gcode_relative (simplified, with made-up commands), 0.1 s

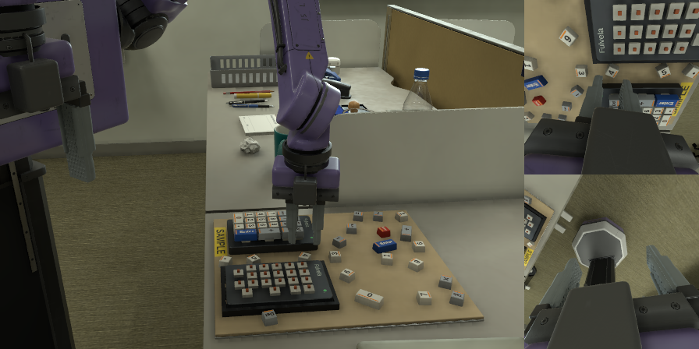R 387 -175 270, 0 0 -100, 0 -100 0, 94. L 447 210 56, -4 7 -100, -88 -47 0, 26. Base. Camera 794 -404 466, -52 75 -40, 82 57 -1

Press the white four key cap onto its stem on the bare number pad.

T2 G91 G1 X-0.1 Y-0.1 Z-2.3 A0.0 B0.0 C-0.3 S26.2
